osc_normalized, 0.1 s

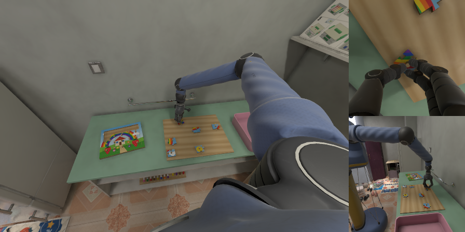R 796 -501 39, 1 0 -100, -57 82 -1, 0, tips 0 -12 176, 15 13 178, -15 7 176. Base. Head -31 45. Camera 127 -50 902, 60 -36 -71, -51 -86 0

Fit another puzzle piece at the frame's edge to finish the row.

[0.004, 0.018, 0.054, 0.000, 0.000, 0.000, 1.00, 0.000, 0.000, 0.000, 0.000, -0.008, 0.000, 0.000, 0.000, 0.000, 0.000, 0.000, 0.000, 0.000, 0.000]
